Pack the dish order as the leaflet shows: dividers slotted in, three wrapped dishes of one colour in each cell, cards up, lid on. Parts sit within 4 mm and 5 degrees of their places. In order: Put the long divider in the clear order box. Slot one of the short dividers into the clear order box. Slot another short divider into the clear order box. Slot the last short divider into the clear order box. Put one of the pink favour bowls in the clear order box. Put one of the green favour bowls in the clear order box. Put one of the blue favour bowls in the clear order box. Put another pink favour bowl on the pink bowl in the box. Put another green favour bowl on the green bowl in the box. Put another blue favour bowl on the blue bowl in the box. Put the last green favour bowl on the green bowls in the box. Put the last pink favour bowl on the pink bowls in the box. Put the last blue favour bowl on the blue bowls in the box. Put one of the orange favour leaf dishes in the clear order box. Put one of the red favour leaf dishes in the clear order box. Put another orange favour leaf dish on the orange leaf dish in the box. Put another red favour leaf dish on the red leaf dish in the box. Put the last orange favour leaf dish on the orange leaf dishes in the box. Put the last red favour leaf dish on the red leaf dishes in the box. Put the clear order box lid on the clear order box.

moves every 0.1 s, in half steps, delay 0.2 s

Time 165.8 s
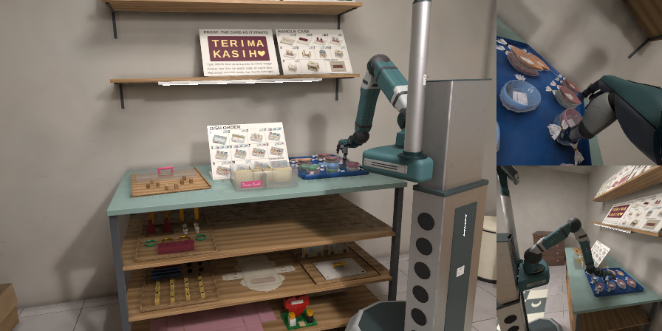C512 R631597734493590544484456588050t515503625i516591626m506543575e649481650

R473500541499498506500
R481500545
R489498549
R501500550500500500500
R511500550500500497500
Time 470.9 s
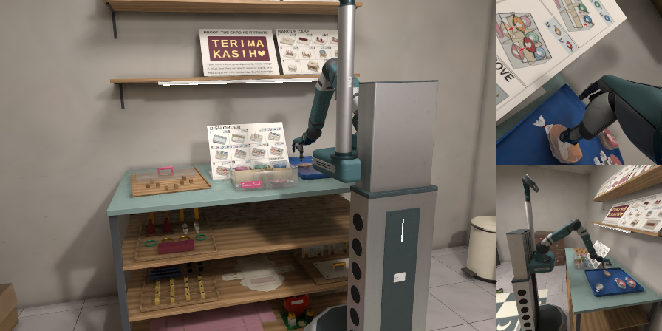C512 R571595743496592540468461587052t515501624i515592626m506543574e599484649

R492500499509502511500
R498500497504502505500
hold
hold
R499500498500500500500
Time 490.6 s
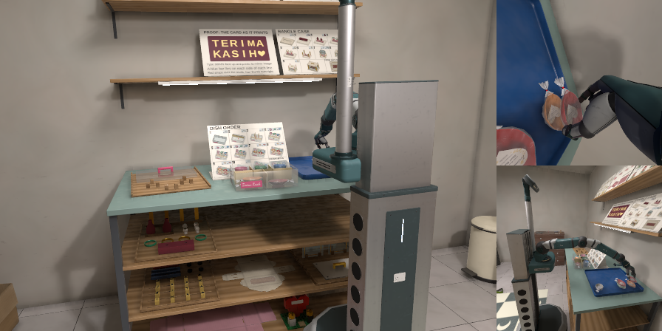C512 R618593787537590523450498587037t515510625i515582626m506543570e617514665

R447518402498492501500
R443516400498490501500
R442514401498488501500
R440512402498488501500
R440510402498488501500
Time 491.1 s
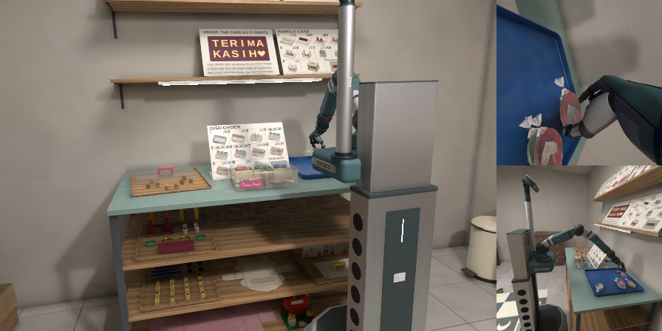C512 R607591768535590525445498584037t515510625i515582626m506543570e612491655

R440510402498488501500
R440512402497486500500
R446520413497488500500
R457536435498490501500
R473552458
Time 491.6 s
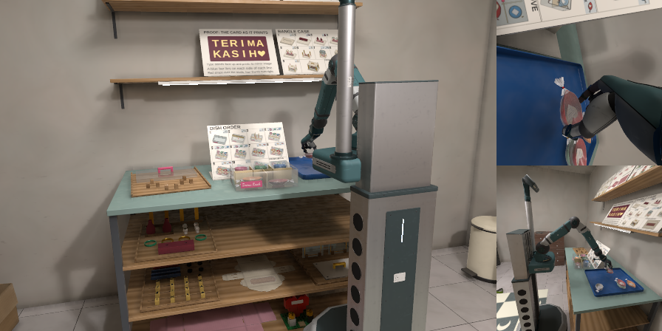C512 R591594743532590529436498577037t515510625i515582626m506543570e605478645

R487556480
R497550492500498500500
R499534498
R500518497
R500506497
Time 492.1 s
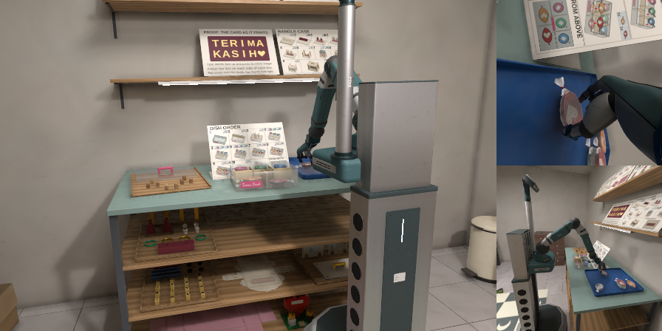C512 R583606730530590530432499573037t515510625i515582626m506543570e601482647

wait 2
Rt500502500i500498500
Rt500501500i500499500
Rt500498500i500502500
Rt500496500i500504500
Rt500492500i500509500m500500501
Ri500508500m500500502
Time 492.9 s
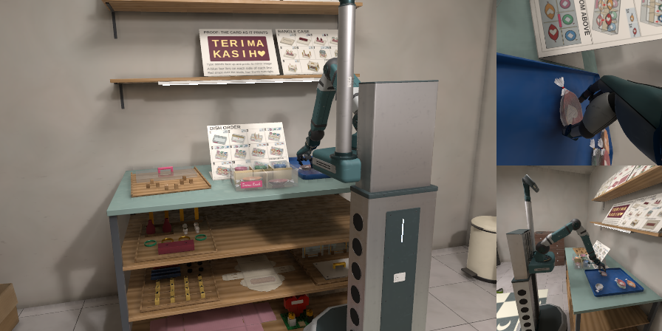C512 R583608730530590531431499573038t515510625i515583626m506543570e601483648

Rm500500503
Rm500500503
hold
hold
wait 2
R500496497
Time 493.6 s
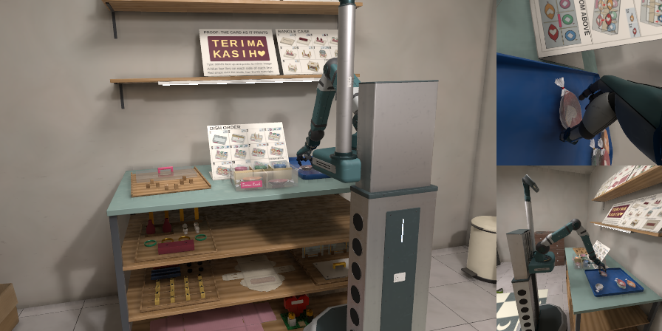C512 R583608730530590531431499573051t515502625i515592626m506543574e601483648

R500482497
R499468498500502503500
R494456502503506508500
R489458506505512514500
R485472509506516521500
R480486513508520527500
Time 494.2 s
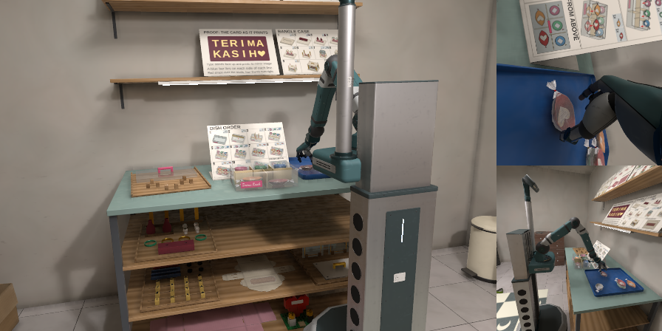C512 R582603730530591530432497574051t515502625i515592626m506543574e601479645

R477494513508520530500
R477496513508520530500
R477494513509518531500
R477494513509518531500
R479496511509516531500
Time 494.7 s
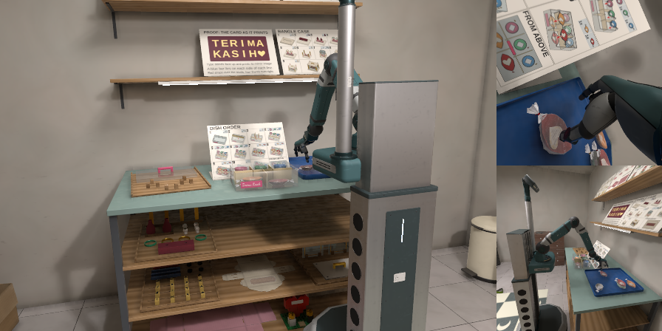C512 R576597734512594532450478584051t515502625i515592626m506543574e601479645

R479496511509516531500
R480496510508514530500
R483498508505512526500
R486498505505508519500
R492498503504504512500
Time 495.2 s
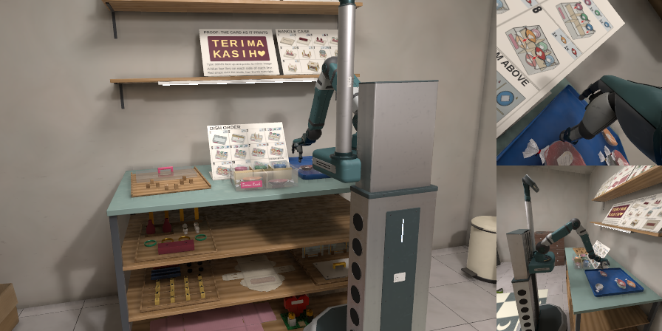C512 R569596738491592539472460588051t515502625i515592626m506543574e599482647

R497500500502502506500
hold
R500500497
hold
R499506496
R498524494
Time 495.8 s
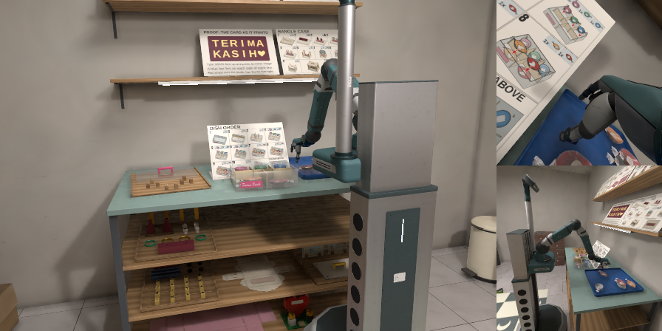C512 R567595740483590541481456588051t515502625i515592626m506543574e598484648

R498540494
R500546490
R505540481
R512524463
R519506453500500497500
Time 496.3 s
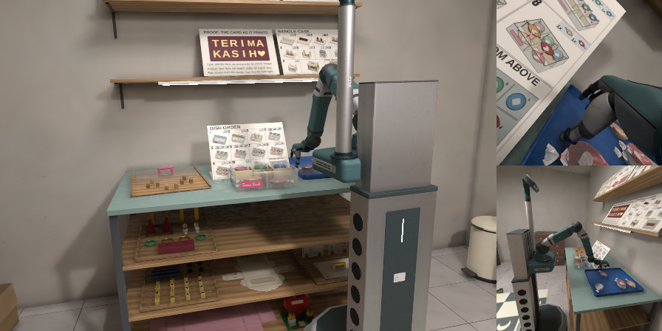C512 R567603738483590541480456588051t515502625i515592626m506543574e597489651

R526500452
R533500457500502497500
R540502464501504494500
R548500471502504493500
R551502478501504492500
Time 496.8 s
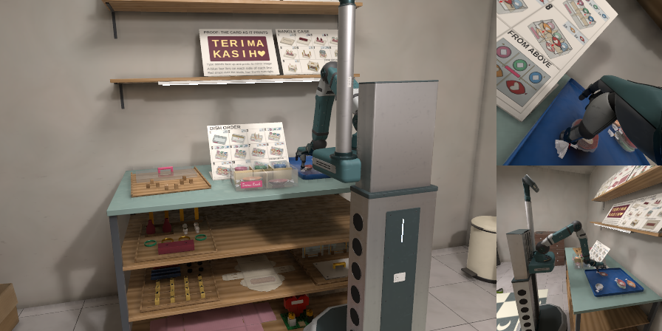C512 R573605727486590542480456588051t515502625i515592626m506543574e598487650

R553502487501504492500
R553500497503504490500
R551500504503504490500
R545500509501504492500
R535502509501504494500
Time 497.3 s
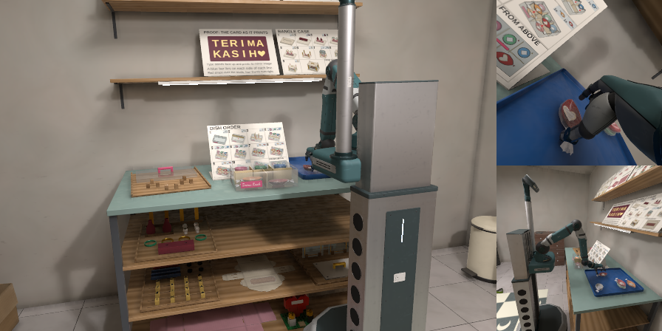C512 R587605724494590544480456588051t515502625i515592626m506543574e604485650

R519502505
hold
hold
hold
R512500506500502500500
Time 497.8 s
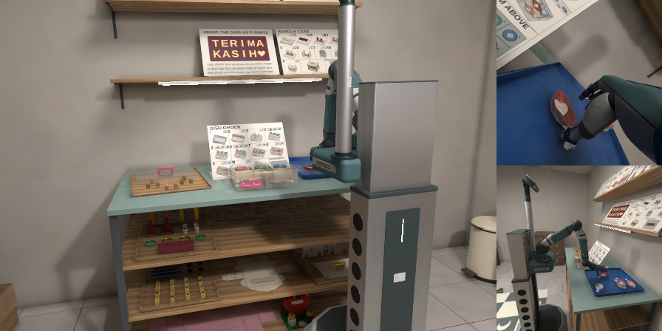C512 R592605726498590544480456588051t515502625i515592626m506543574e607485651

R525500516500504500500
R528500524500504500500
R524500525500504500500
R515498513
R507494500
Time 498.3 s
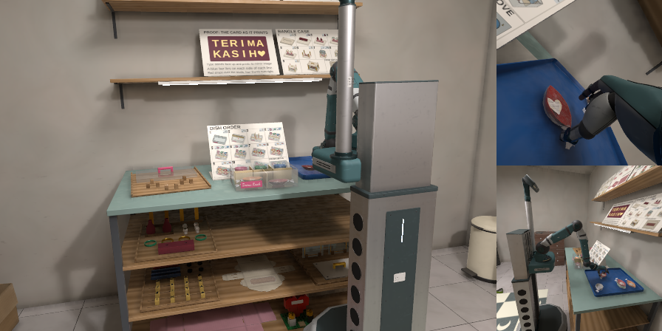C512 R596605730500590544483457588051t515502625i515592626m506543574e609486651

R500478493
R494458492496498501500
R488458494483498501500
R482472499473498501500
R477486503466498501500
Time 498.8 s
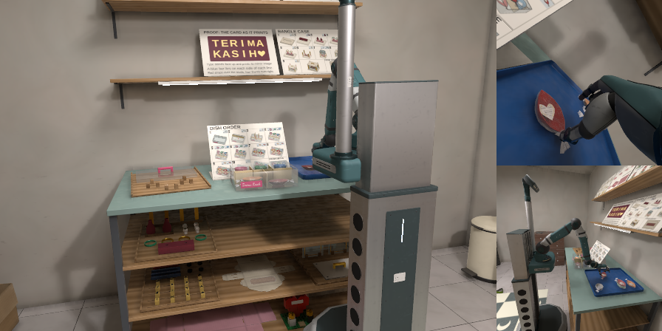C512 R596599731500591541483459590051t515502625i515592626m506543574e609482649

R474492502464500502500
R474494502466500501500
R477496503470500500500
R481496502476500498500
R487498500482500499500
